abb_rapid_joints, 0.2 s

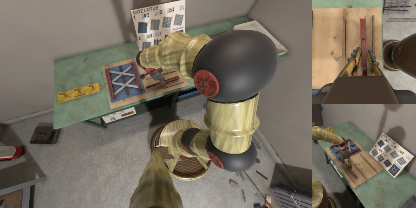R joints -30 -7 38 104 -30 55 121, 460 116 58, 13 -39 -91, -95 -31 -1, 22. Torso joints 26. Base. Camera 32 191 711, 36 -2 -93, -6 -100 0
MoveAbsJ [-29.7,-7.1,37.6,103.5,-29.8,54.6,121.1], vmax, fine, tool0;
g_MoveTo 21.6;
Set_torso [25.8];
Set_base [0.0,0.0,0.0];

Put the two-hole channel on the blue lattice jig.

MoveAbsJ [-29.5,-9.4,34.7,104.0,-27.2,56.0,110.9], vmax, fine, tool0;
g_MoveTo 15.8;
Set_base [0.0,-0.1,0.0];
